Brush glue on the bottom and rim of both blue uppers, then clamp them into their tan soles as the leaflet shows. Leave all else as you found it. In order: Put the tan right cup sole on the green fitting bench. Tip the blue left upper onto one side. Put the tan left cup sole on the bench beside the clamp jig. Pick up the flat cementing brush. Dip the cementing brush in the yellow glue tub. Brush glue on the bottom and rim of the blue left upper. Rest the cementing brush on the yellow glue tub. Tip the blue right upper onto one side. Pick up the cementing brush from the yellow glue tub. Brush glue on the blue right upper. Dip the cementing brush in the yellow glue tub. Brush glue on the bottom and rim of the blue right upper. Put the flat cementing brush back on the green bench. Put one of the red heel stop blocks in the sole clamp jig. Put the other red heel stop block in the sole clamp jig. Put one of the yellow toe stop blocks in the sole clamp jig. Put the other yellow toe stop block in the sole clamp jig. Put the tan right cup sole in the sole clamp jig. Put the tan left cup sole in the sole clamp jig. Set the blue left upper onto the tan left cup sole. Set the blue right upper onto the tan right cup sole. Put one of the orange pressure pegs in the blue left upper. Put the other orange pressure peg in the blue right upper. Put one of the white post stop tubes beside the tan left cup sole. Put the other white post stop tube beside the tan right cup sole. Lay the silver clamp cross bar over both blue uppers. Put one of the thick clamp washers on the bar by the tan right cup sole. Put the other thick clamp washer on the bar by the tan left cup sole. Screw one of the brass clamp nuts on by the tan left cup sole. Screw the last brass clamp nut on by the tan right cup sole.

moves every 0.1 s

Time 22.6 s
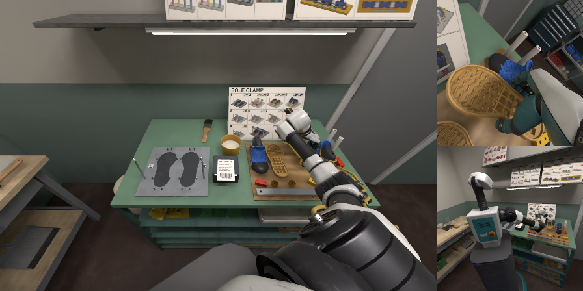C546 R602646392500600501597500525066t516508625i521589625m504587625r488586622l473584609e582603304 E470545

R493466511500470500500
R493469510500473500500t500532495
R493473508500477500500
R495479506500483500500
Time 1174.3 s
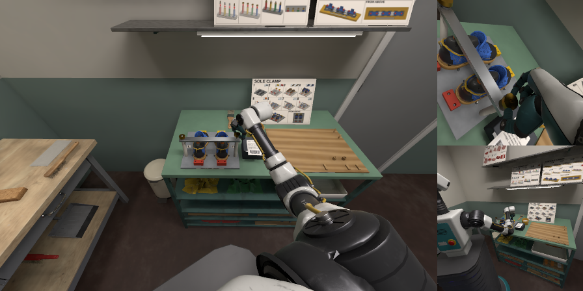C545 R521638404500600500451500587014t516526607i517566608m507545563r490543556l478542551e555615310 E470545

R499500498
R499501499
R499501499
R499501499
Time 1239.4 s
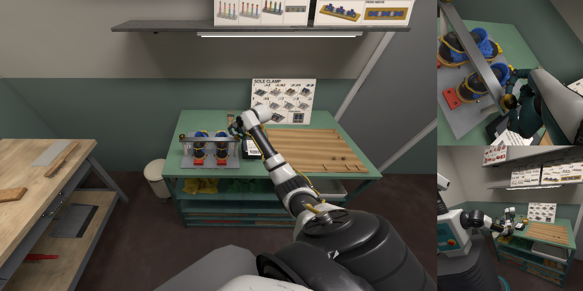C545 R521641404500600499450501587009t507530608i528564608m507545569r490541562l478541556e555615310 E470545

Rt509505497i494495497
Rt509505496i494494496
Rt508505496i495493496
Rt507505496i496492496
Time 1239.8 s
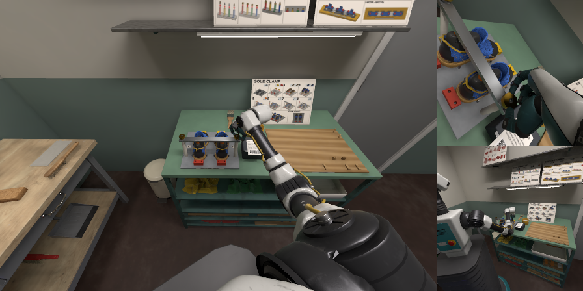C545 R521642404500600499450500587013t514528607i521567608m507545569r490541562l478541556e555615310 E470545

Rt505506497i498492497
Rt501497500i498501500
Rt500496499i499504500
Rt499496499i501505500
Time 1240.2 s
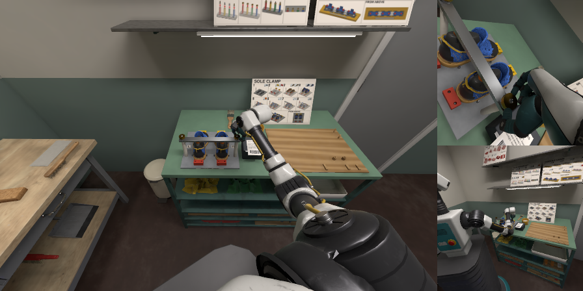C545 R521642404500600499450500587017t517525607i517568608m507545569r490541562l478541556e555615310 E470545

Rt495498500i505503500
Rt490501500i510499500
R500499499t487503500i512496500
Rt490504500i509495500
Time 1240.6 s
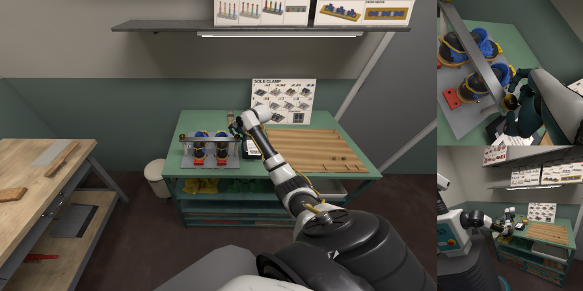C545 R521642404500600499450501587018t507524607i527569608m507545569r490541562l478541556e555615310 E470545

Rt496505500i503494499
Rt503508499i498492498
Rt506510498i495490497
Rt507507499i496493498
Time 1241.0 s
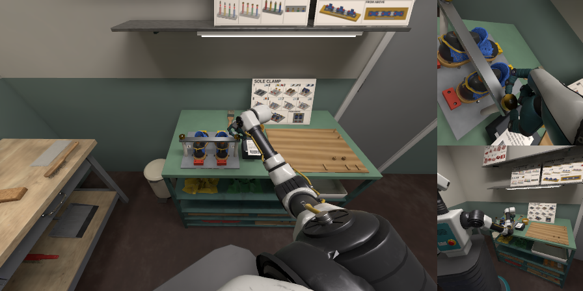C545 R521642404500600499450501587009t504530607i529563607m507545569r490541562l478541556e555615310 E470545

Ri496494498
Rt507505498i495495497
Rt507505498i494495497
Rt508505497i494495497
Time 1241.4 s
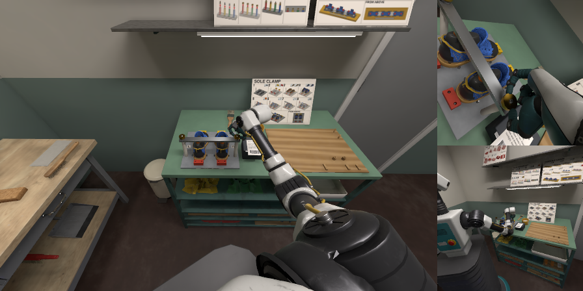C545 R521642404500600499450501587010t507529608i527565608m507545569r490541562l478541556e555615310 E470545

Rt509505497i494494497
R499499499t509505496i495493496
Rt508505496i496492496
Ri497492497
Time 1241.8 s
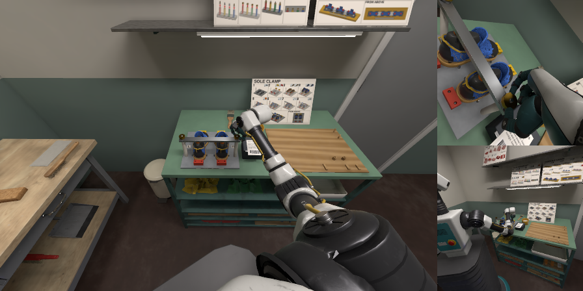C545 R521642404500600499450500587013t515528607i520567608m507545569r490541562l478541556e555615310 E470545

Rt502498499i498500499
Rt501496499i499504499
Ri500505500
Rt497498500i503503500
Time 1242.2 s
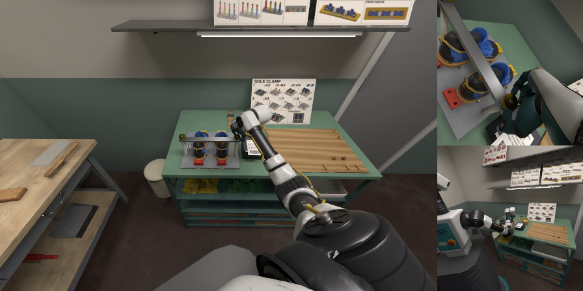C545 R521642404500600499450500587019t517524606i517570607m507545569r490541562l478541556e555615310 E470545

Rt492500500i508500500
Rt487502500i512497500
Rt487503500i511496500
Rt493504500i505495500
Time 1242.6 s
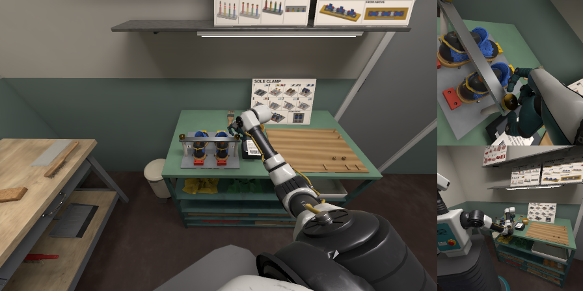C545 R521642404500600499450501587017t505525607i529569608m507545569r490541562l478541556e555615310 E470545

Rt500507500i499493499
Rt506510499i496490498
Rt507508499i495492498
Rt506505499
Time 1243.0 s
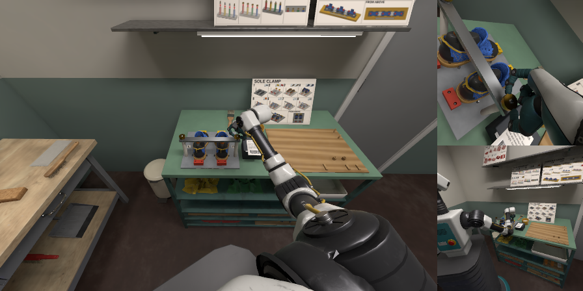C545 R521642404500600499450500587009t504530607i529563608m507545569r490541562l478541556e555615310 E470545

Rt507505498i495494497
Rt507505497
Rt508505497i495494496
Rt509505497i494494496
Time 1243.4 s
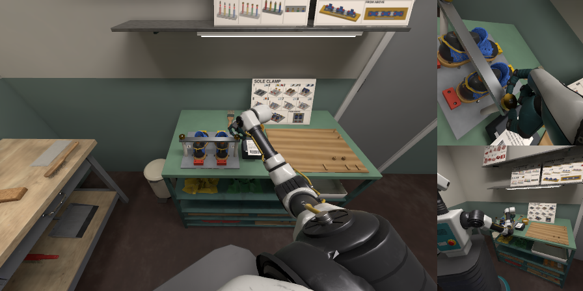C545 R521642404500600499450500587011t508529608i527565609m507545569r490541562l478541556e555615310 E470545

Rt509505496i494494496
Rt508505496i494493496
Rt506506497
Rt502498499i497499499
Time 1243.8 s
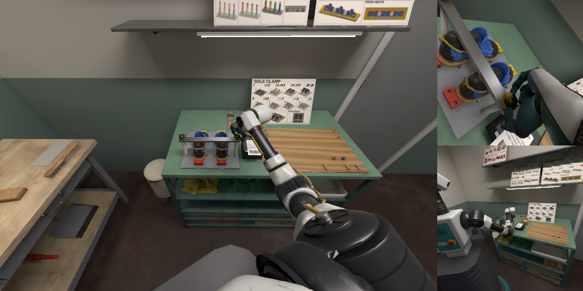C545 R521642404500600499450500587013t516527607i518567608m507545569r490541562l478541556e555615310 E470545

Rt501497500i499502500
Rt501496500i500505500
Rt499497500i502504500
Rt494499500i506502500
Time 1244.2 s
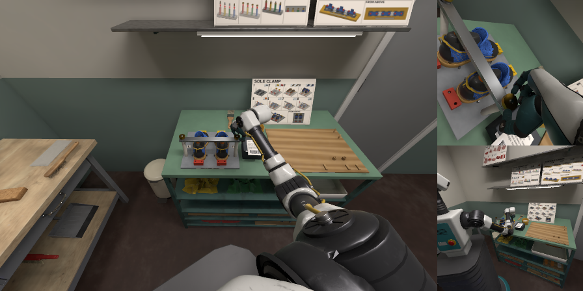C545 R521642404500600499450500587020t516523607i518571608m507545569r490541562l478541556e555615310 E470545

Rt489501500i510498500
Rt487503500i512496500
Rt491504499i508495499
Rt498506499i502493499
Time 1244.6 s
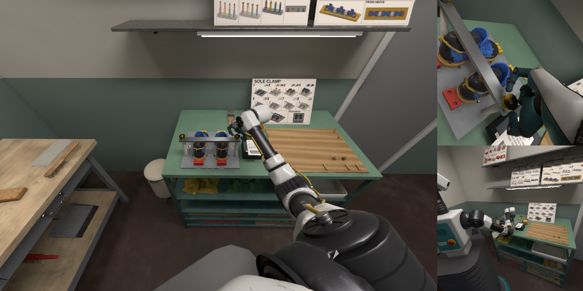C545 R521642404500600499450501587016t503525607i531568608m507545569r490541562l478541556e555615310 E470545

Rt504509499i497491498
Rt506510498i495490497
Rt506506499
Rt507505498i495494497
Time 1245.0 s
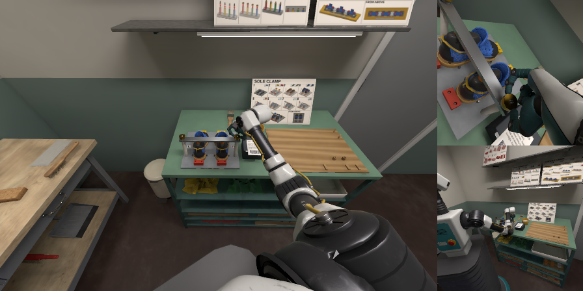C545 R521642404500600499450500587009t504530607i530563608m507545569r490541562l478541556e555615310 E470545

Ri494494497
Rt508505498i494495497
Rt509505497i494494497
Rt509505497i494493497
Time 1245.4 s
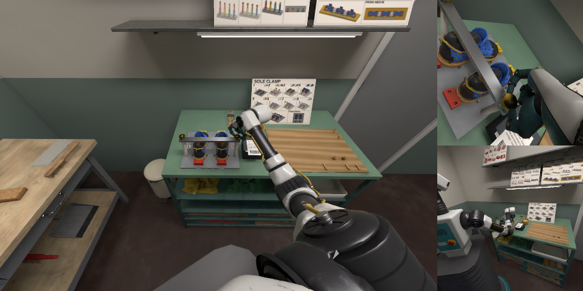C545 R521642404500600499450500587011t509529608i525566609m507545569r490541562l478541556e555615310 E470545

Rt509505496i495493496
Rt508506496i496492496
Ri497492496
Rt502498499i497501499
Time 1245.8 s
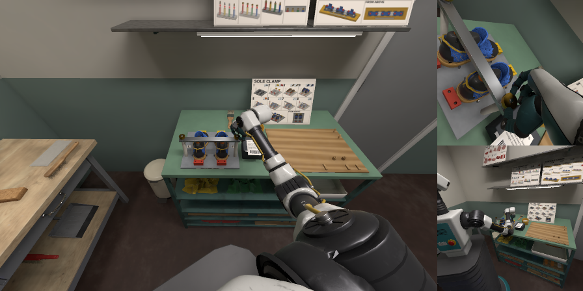C545 R521642404500600499450500587014t516527607i518567608m507545569r490541562l478541556e555615310 E470545

Rt501496500i499504500
Rt500496500
R499498499t496498500i504503500
Rt491500500i509500500
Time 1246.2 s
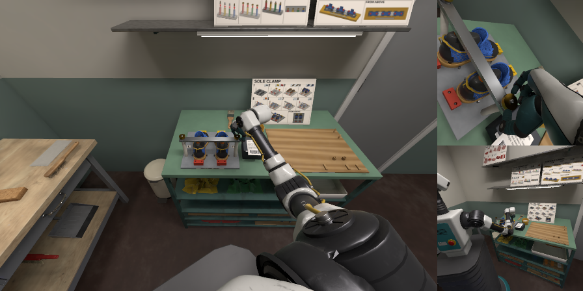C545 R521642404500600499450500587020t516523607i518571608m507545569r490541562l478541556e555615310 E470545

Rt487502500i512497500
Rt489503500i511496500
Rt495505499i505494499
Rt502508499i499492498
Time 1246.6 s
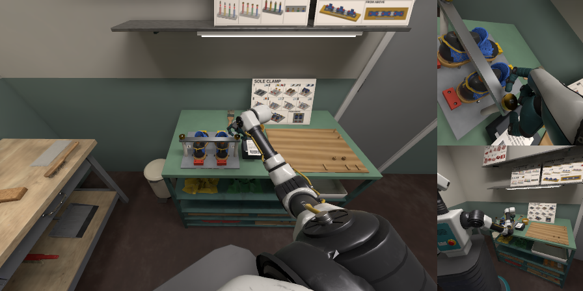C545 R521642404500600499450501587015t503526607i532567608m507545569r490541562l478541556e555615310 E470545

Rt506510498i495490497
Rt507507499i495492498
Ri495494498
Rt507505498
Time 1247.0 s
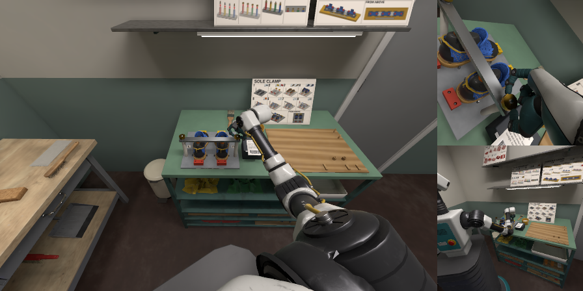C545 R521642404500600499450500587009t505530607i529563608m507545569r490541562l478541556e555615310 E470545

Rt508505498i494494497
Rt509505497i494494496
Rt510505497i493494496
Rt510505496i494493496
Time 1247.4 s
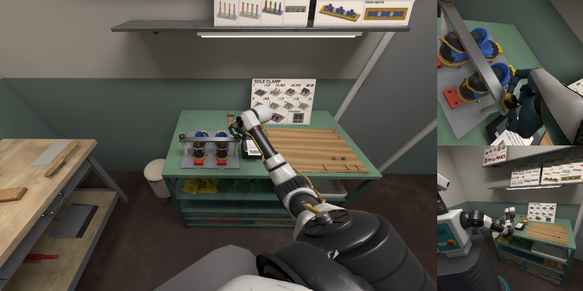C545 R521642404500600499450500587012t508529608i524567609m507545569r490541562l478541556e555615310 E470545

Rt510505496i495492496
Ri496492497
Rt505497499i497499499
Rt505496500i499503500
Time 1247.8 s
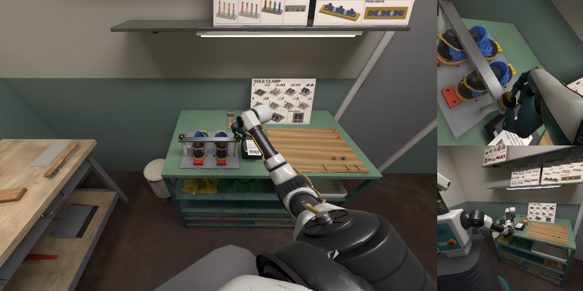C545 R522642404500600499450501587013t513527607i517566608m507545569r490541562l478541556e554615310 E470545

Rt504495500i500505500
R497497498t500497500i503504500
Rt493499500i507501500
Rt488502500i511498500
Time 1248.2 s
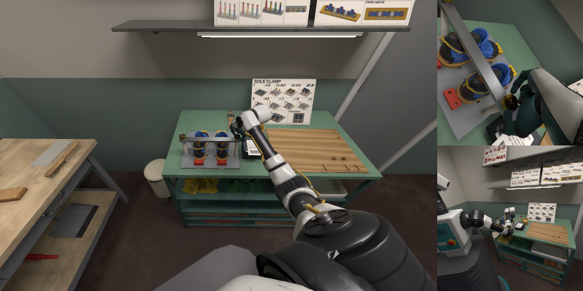C545 R521642404500600499450501587020t514523607i520571608m507545569r490541562l478541556e555615310 E470545

Rt487503500i511496500
Rt493504500i507495500
Rt500507500i501493499
Rt505509499i496491498
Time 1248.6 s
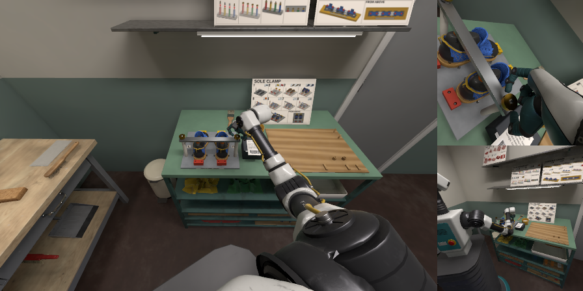C545 R521642404500600499450501587013t503527607i531565608m507545569r490541562l478541556e555615310 E470545

Rt506510498i495491497
Rt506506499
Ri496495497
Rt507505498i495495497
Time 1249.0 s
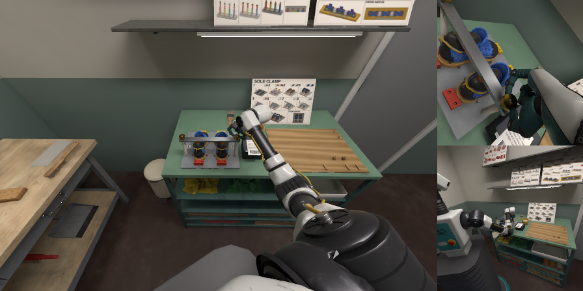C545 R521642404500600499450500587009t505530607i529563608m507545569r490541562l478541556e555615310 E470545

Rt508505497i494495497
Rt510504497i494495497
Rt511504497i494494497
Rt511504496i494493496
